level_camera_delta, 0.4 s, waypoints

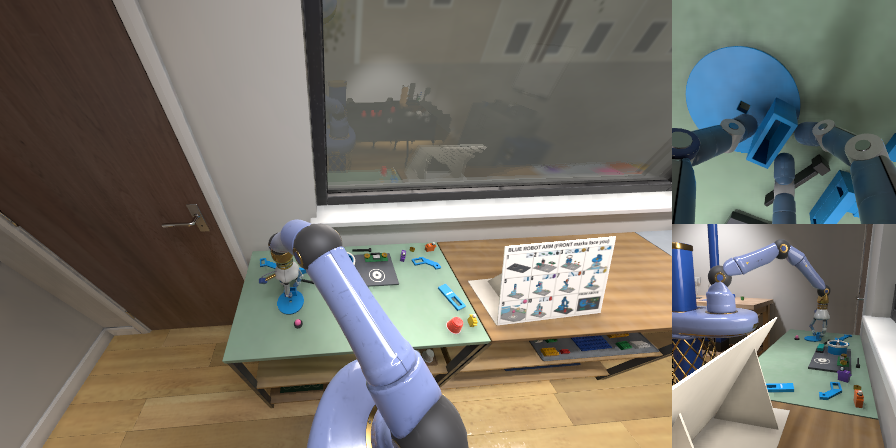R -181 784 501, 0 100 -1, -6 1 100, 31, tips 0 -33 147, 16 9 147, -16 10 146. Base. Camera 1622, 0 66 75, 100 0 0

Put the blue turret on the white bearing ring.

R500500500500500500469t500522501i482489493m519489494 B500500500
